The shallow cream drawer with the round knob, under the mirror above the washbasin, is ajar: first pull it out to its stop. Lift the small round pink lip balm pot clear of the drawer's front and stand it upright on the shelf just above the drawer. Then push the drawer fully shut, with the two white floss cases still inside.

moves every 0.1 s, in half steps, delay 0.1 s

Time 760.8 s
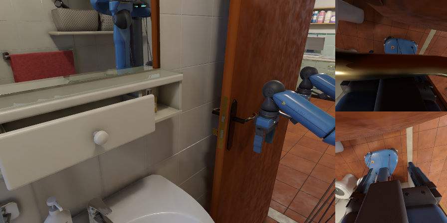C521 R672613512500600500572500570094e725580458 L595613437500600500572500570094e647580383

hold
L496494495501500502500
L490488486503500503500
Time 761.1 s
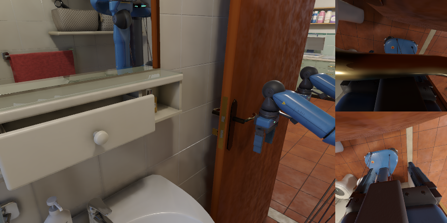C521 R672613512500600500572500570094e725580458 L594613437500600500572500569094e647580383

L480478475506500506500
L470468463509498510500
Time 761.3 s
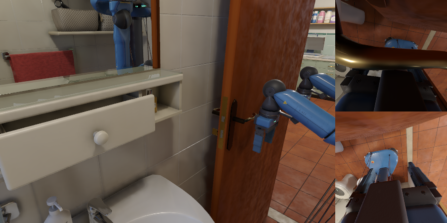C521 R672613512500600500572500570094e725580458 L593611435498600502572500569094e648580382

L455460455510498514500
L441452451511498515500
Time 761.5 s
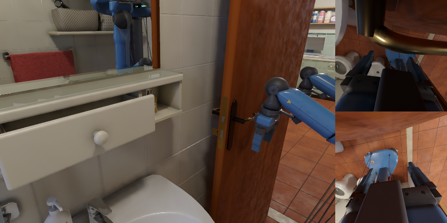C521 R672613512500600500572500570094e725580458 L589607431494600506571500570094e650580382

L429450446511498515500
L419452447511498515500
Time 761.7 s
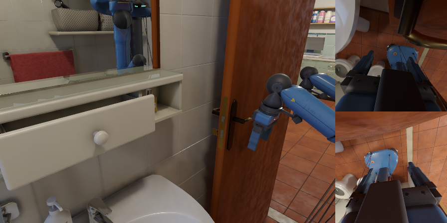C521 R672613512500600500572500570094e725580458 L580600423487598512571501571094e651580384

L415458447509498514500
L412464445506498513494
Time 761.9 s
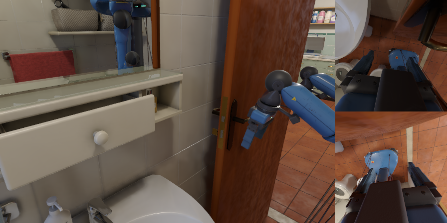C521 R672613512500600500572500570094e725580458 L571596418481597516570502571094e646580388

L411470444506500513500
L411472444506500513490
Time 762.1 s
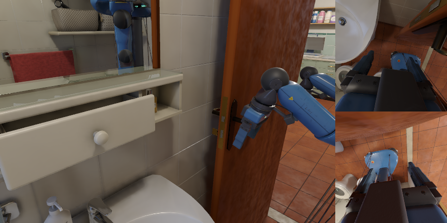C521 R672613512500600500572500570094e725580458 L561592411477596518570503571090e640580389

L411472442505500511500
L413472441505500509497
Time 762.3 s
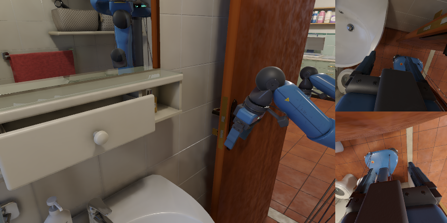C521 R672613512500600500572500570094e725580458 L551589405473594521570504571084e632580390

L415472440504498507500
L416472438504500507496
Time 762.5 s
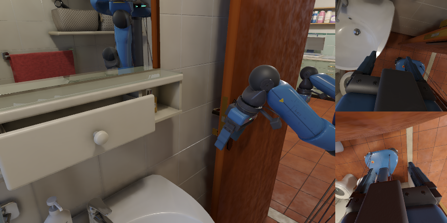C521 R672613512500600500572500570094e725580458 L544587400471593522570504571081e628579389

L416470438505500509500
L418470437505500509496
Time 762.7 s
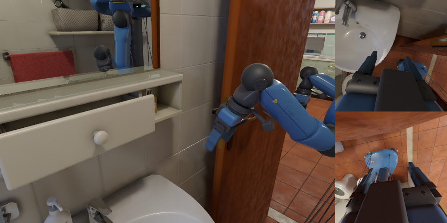C521 R672613512500600500572500570094e725580458 L532583391468592525570505572077e615576386

L420470437504500507500
L418470437504500507496
